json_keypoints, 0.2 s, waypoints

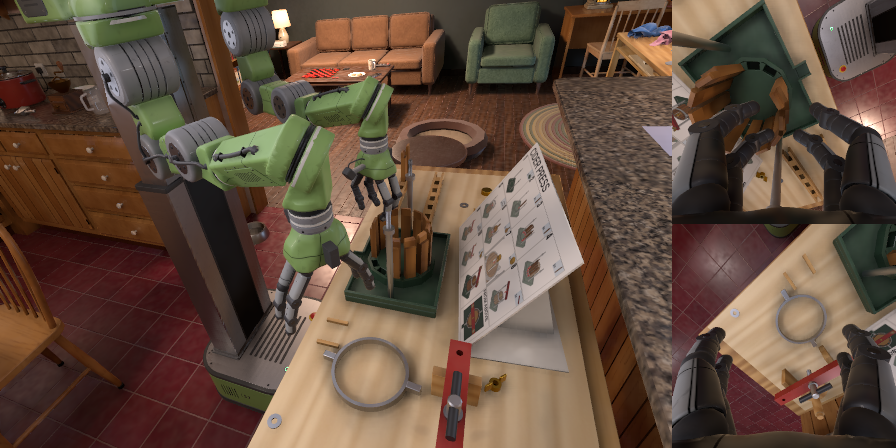R 509 -391 231, 0 0 -100, 60 80 0, 126, tips 18 -74 147, 18 74 147, -18 74 147, -18 -74 147. L 498 -50 184, 1 0 -100, -87 49 -1, 55, tips 18 36 147, 18 -35 147, -18 -19 147, -18 20 147. Base. Camera 716 -755 668, -35 74 -58, 93 35 -11
{"right": {"points": [509.6, -391.5, 351.2, 465.7, -449.8, 231.1, 553.1, -332.7, 231.2], "thumb": [18.4, -73.9, 146.7], "index": [18.4, 73.7, 146.7], "middle": [-18.4, 73.7, 146.7], "ring": [-18.4, -73.7, 146.7]}, "left": {"points": [497.2, -49.9, 303.7, 465.5, -32.2, 183.4, 530.7, -68.7, 184.0], "thumb": [18.4, 35.7, 146.7], "index": [18.4, -35.1, 147.0], "middle": [-18.4, -19.1, 147.1], "ring": [-18.4, 19.7, 147.3]}, "base": [0.0, 0.0, 0.000]}

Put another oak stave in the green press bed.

{"right": {"points": [509.3, -391.4, 351.3, 465.5, -449.8, 231.3, 552.9, -332.7, 231.3], "index": [18.4, 73.6, 146.7], "middle": [-18.4, 73.6, 146.7], "ring": [-18.4, -73.6, 146.7]}, "left": {"points": [517.7, -25.4, 345.8, 486.8, -9.9, 225.7, 549.4, -41.0, 225.9], "thumb": [18.4, 33.1, 146.7], "index": [18.4, -32.0, 147.0], "middle": [-18.4, -31.1, 147.2], "ring": [-18.4, 30.9, 147.2]}, "base": [-0.1, -0.2, 0.000]}
